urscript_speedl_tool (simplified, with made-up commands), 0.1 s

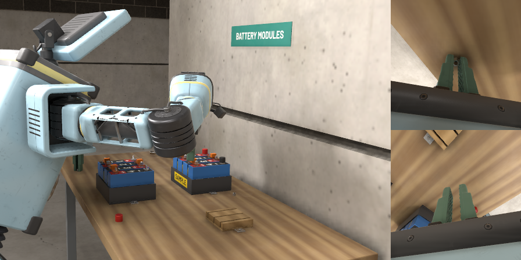R -5 297 1262, 0 100 0, -10 0 -100, 13. L -466 481 1771, 0 100 0, 96 0 -29, 9. Base. Camera 495, 0 17 98, 100 -3 0

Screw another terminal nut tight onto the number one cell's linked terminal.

right: speedl(in_tool([0.000, 0.000, 0.000, 0.00, 0.00, 0.00]), a=5)
right: rq_move(225)
left: speedl(in_tool([-0.004, 0.004, 0.001, 0.00, 0.00, -0.04]), a=5)
left: rq_move(255)
set_base([0.000, 0.000, 0.00])
